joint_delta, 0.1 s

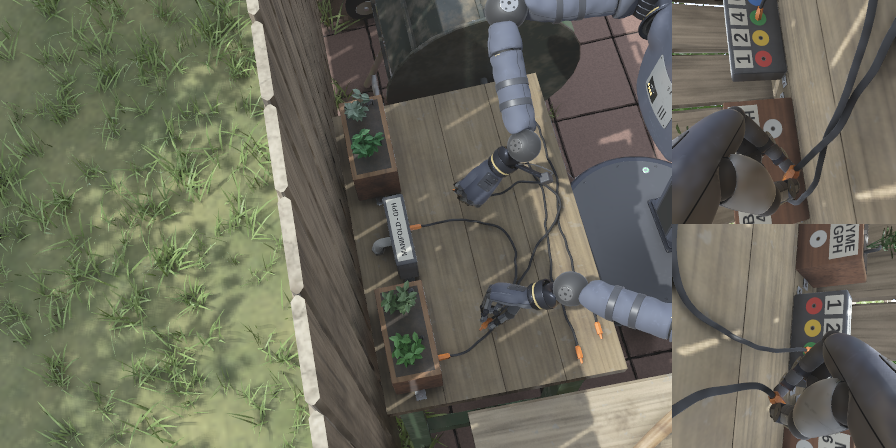R joints 95 9 -109 98 44 -70 43, 569 35 69, 39 -43 -81, 67 74 -8, 0, tips 12 37 125, 16 56 126, 7 45 63, -10 43 56, -22 42 51. L joints 70 74 -86 111 32 -32 -1, 593 355 67, 59 41 -69, -59 81 -2, 0, tips 13 -36 124, 16 -57 126, 7 -45 63, -10 -43 56, -22 -42 51. Torso joints 680. Base. Camera 764 845 1894, 6 -40 -91, -97 18 -15

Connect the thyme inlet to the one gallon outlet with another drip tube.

R489460509426507585412500t508531486i506472486m500500501r500500500l500500500 L551480456461641561342500t503486495i502514495m500501500r500500500l500500500 T501 B500500500
